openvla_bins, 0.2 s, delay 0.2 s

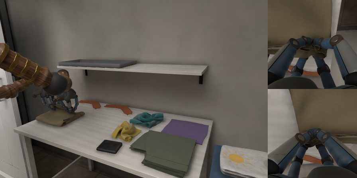R -471 161 1335, 3 90 43, -34 -40 85, 1, tips 0 -6 181, 11 1 183, -2 15 180, -17 4 179. L -626 144 1417, 21 93 31, -96 26 -11, 12, tips 0 18 177, 16 1 182, 0 -13 179, -5 -1 181. Base. Camera 545, -3 -97 -25

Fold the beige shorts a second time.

131 135 135 124 128 129 0 128 128 128 128 128 128 128 128 128 128 128 128 131 134 135 126 127 131 0 128 128 128 128 128 128 128 128 128 128 128 128 128 128 128
